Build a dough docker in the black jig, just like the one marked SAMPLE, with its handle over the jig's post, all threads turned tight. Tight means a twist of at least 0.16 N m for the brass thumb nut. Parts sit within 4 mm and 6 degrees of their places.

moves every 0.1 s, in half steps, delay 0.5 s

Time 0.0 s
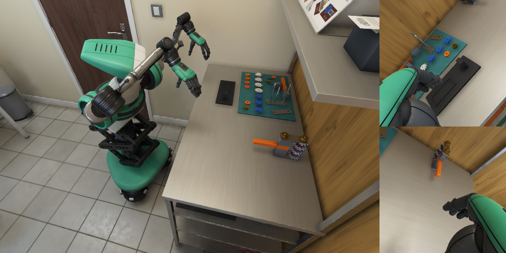C546 R495637444500600500587500451096t515488623i521606624m504606625r487607622l472604602e420617395 L509644542500600500413500549096t515512623i521394624m504394625r487393622l472396602e457661597

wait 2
Li501500500r500511501l500502501
Li502500500m501500500r500542494l502524507
Li502500500m502500500r502563467l506554496
Lr503551448l507561468
Lr502523457l505538455
Ll501510466
Ll500499484
Li501502501r500499495
R490500489 L509502505500498500500t500494501i500509501m500506500l501500496
R476500474499498498500 L526504512499496498500t500489501i500514501m500512500
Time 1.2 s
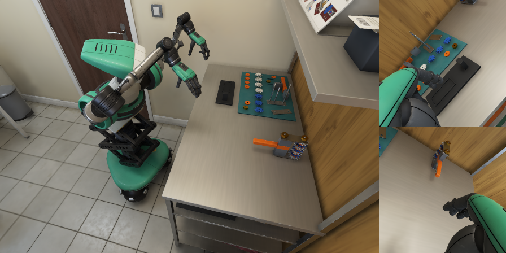C546 R495637444500600500587500451096t515488623i521606624m504606625r487607622l472604602e420617395 L509644542500600500413500549096t515512623i523394624m506394625r490460581l478459586e457661597

R459502451497496495500 L548508521500492496500t500489501i500512500m500512500e512510497
R441504433497494493500 L567510528499488494500t500488500i500510500m500512500e519512493
R429504419497492493500 L583512533499486494500t500487500i500511500m500512500e525512492
R424502412497492493500 L590516539501486493500t500488500i500511500m500512500
R422504411494492492500 L593516540501484493500t500487500i500511500m500512500
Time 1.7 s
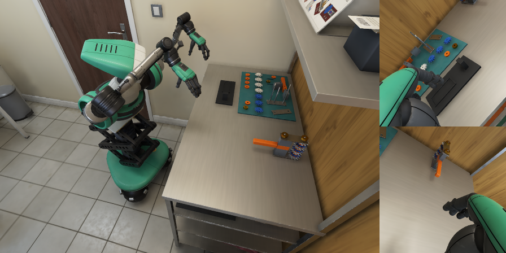C546 R494638443500600500587500452096t515488623i521606624m504606625r487607622l472604602e418617392 L510644543500600500412500548094t515509624i523401626m506397625r490460567l479461560e457661597

R422504413494492492500 L595516541501484493500t500495500i500501500m500502500
R424504412497492493500 L595516541500484491500t501483498i500507499m500507498r500500498l500500498
R424504412497492493500e393558458 L595516541502484490500t500499500i500502500m501504500r501500500l500500501
R424504412497492493500e388560470 L595518541502484490500t500496500i500505500m500504500r501500500l500500501
R422504413497490493500e388564483 L595516541502484490500t501484496i499510498m500510498r500500498l500500499
